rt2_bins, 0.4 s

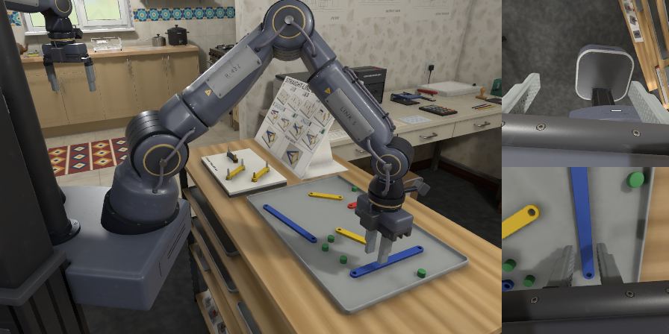R 81 -658 47, 0 0 -100, -84 -54 0, 27. L 402 191 327, 0 0 -100, 0 -100 0, 110. Base. Camera -544 -484 536, 89 14 -42, 14 -99 -2

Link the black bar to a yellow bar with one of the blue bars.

0 129 127 109 128 128 128 192 128 128 128 128 128 128 0 128 128 128
